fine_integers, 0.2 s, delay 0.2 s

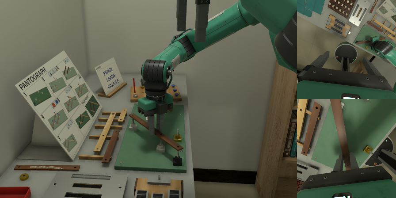R 511 -165 861, 0 0 -100, -93 -37 0, 21. L 493 74 1237, 0 0 -100, 0 -100 0, 110. Base. Camera 723 698 1361, -20 -90 -40, -98 21 0
51093,-16534,86071,25983,-17579,14,2091,49320,7386,123698,-31398,-2,38,11000,0,0,0

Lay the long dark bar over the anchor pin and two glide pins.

51064,-16567,84984,25979,-17587,16,0,49315,7383,123699,-31400,-2,38,11000,7,1,3
